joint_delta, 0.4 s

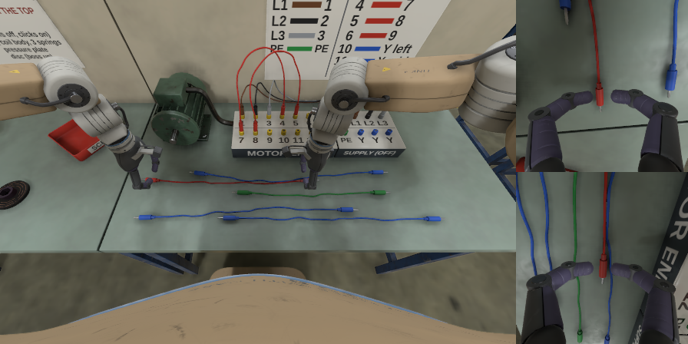R joints 90 13 -110 83 -67 3 158, 411 -137 35, -1 6 -100, 100 4 0, 22, tips 0 -19 130, 0 19 131. L joints 91 41 -110 90 -68 3 135, 411 310 37, -1 -7 -100, -100 7 0, 22, tips 0 20 130, 0 -19 131. Torso joints 507. Base. Head 0 57. Camera 92 1 563, 54 0 -84, 0 -100 0

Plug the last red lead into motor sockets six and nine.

R462448470440500469497491t500504500i500495500 L455444480443515453499491t500496500i500505500 B500500500
